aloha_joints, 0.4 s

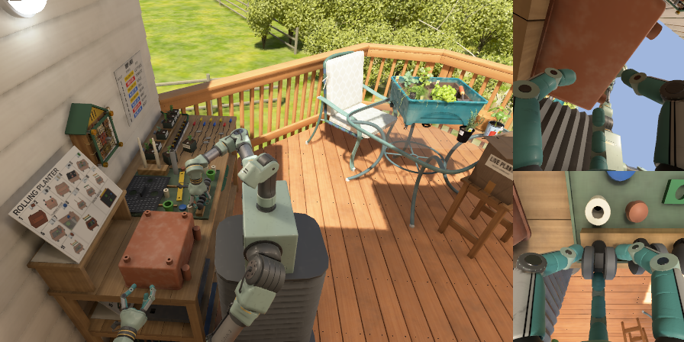R joints 91 85 -104 126 -126 95 -41, 328 -423 880, 0 0 -100, -59 -80 0, 39, tips 0 -28 147, 26 16 146, -21 12 146. L joints 35 28 -31 70 -82 97 -58, 498 79 902, -12 -99 -1, 86 -10 50, 62, tips 0 39 147, 34 -19 146, -34 -19 146. Torso joints 355. Base. Camera 110 756 1999, -5 -79 -61, -100 6 1
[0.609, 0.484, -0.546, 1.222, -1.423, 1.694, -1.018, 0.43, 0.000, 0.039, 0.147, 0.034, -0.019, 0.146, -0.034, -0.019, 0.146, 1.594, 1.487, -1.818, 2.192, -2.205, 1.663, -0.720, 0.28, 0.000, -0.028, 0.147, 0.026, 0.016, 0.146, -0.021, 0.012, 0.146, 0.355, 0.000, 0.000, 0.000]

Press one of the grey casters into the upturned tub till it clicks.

[0.609, 0.484, -0.546, 1.221, -1.423, 1.694, -1.019, 0.44, 0.000, 0.039, 0.146, 0.034, -0.020, 0.146, -0.034, -0.020, 0.146, 1.746, 1.473, -1.693, 2.210, -2.165, 1.956, -1.025, 0.16, 0.000, -0.020, 0.144, 0.016, 0.007, 0.142, -0.014, 0.009, 0.143, 0.355, 0.000, 0.000, 0.000]
